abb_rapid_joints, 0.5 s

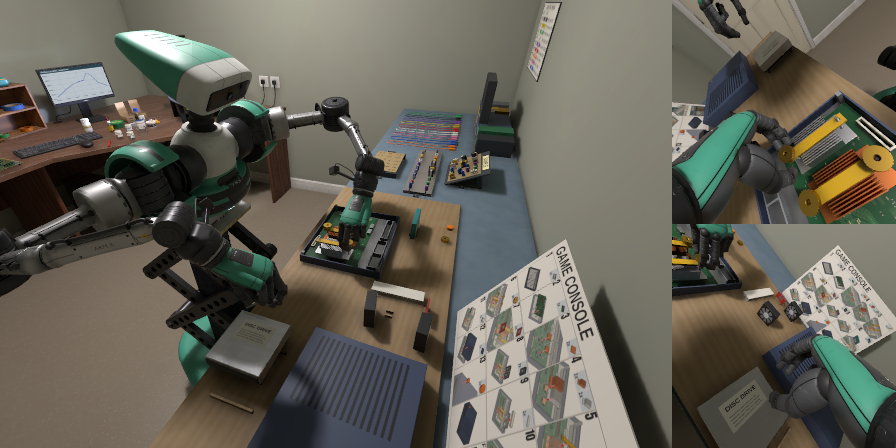R joints 110 105 -87 133 94 -64 5, 398 -324 164, 0 0 -100, 91 42 0, 32, tips 15 23 125, 23 71 126, 6 70 126, -10 40 66, -22 39 60. L joints 108 40 -104 100 120 -53 -47, 470 28 76, 0 3 -100, 9 100 3, 31, tips 14 -24 124, 24 -70 125, 6 -70 125, -10 -41 63, -22 -40 56. Torso joints 205. Base. Camera 698 -702 644, -29 78 -55, 94 34 -1
T_ROB_R: MoveAbsJ [110.0,105.0,-87.3,133.3,93.7,-63.7,4.8], vmax, fine, tool0;
T_ROB_R: g_MoveTo 32.1;
T_ROB_R: Set_thumb [15.2,23.3,124.6];
T_ROB_R: Set_index [23.3,70.7,125.9];
T_ROB_R: Set_middle [5.8,70.1,125.5];
T_ROB_R: Set_ring [-9.9,40.1,66.4];
T_ROB_R: Set_little [-21.6,38.8,59.6];
T_ROB_L: MoveAbsJ [108.1,39.7,-104.3,99.7,120.4,-53.2,-46.9], vmax, fine, tool0;
T_ROB_L: g_MoveTo 31.0;
T_ROB_L: Set_thumb [14.3,-24.4,124.3];
T_ROB_L: Set_index [23.7,-70.3,125.4];
T_ROB_L: Set_middle [6.3,-70.4,125.1];
T_ROB_L: Set_ring [-9.9,-40.9,62.8];
T_ROB_L: Set_little [-21.9,-40.0,56.3];
Set_torso [205.4];
Set_base [0.0,0.0,0.0];

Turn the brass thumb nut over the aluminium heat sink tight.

T_ROB_R: MoveAbsJ [110.1,104.9,-87.2,133.4,93.8,-63.9,4.9], vmax, fine, tool0;
T_ROB_R: g_MoveTo 31.7;
T_ROB_R: Set_thumb [15.4,23.4,124.6];
T_ROB_R: Set_index [23.3,70.6,125.9];
T_ROB_R: Set_middle [5.8,70.2,125.5];
T_ROB_R: Set_ring [-9.9,40.0,65.9];
T_ROB_R: Set_little [-21.4,38.7,59.7];
T_ROB_L: MoveAbsJ [123.4,41.9,-119.5,118.3,79.9,-37.2,31.6], vmax, fine, tool0;
T_ROB_L: g_MoveTo 31.5;
T_ROB_L: Set_thumb [14.9,-23.5,124.3];
T_ROB_L: Set_index [23.7,-70.4,125.4];
T_ROB_L: Set_middle [6.3,-69.4,125.1];
T_ROB_L: Set_ring [-9.9,-40.6,65.7];
T_ROB_L: Set_little [-21.6,-39.7,58.2];
Set_torso [204.4];
